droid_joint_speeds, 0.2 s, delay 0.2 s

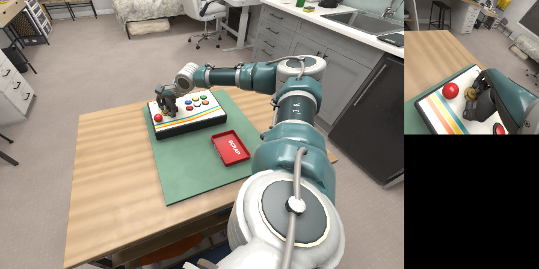R joints 90 84 -105 90 85 -37 25, 539 -469 60, 4 17 -98, 98 -21 0, 20, tips 17 22 106, 17 69 107, 6 44 72, -10 40 63, -21 39 57. Torso joints 670. Head -56 47. Camera 96 -72 557, 37 -56 -74, -83 -55 0

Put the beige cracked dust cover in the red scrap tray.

[0.15, 0.07, 0.19, 0.09, 0.02, -0.34, -0.02, 0.95, 0.000, 0.000, 0.000, 0.000, 0.000, 0.000, 0.000, 0.000, -0.007, 0.000, 0.000, -0.007, -0.004, 0.000, -0.005, 0.000, 0.00, 0.00]
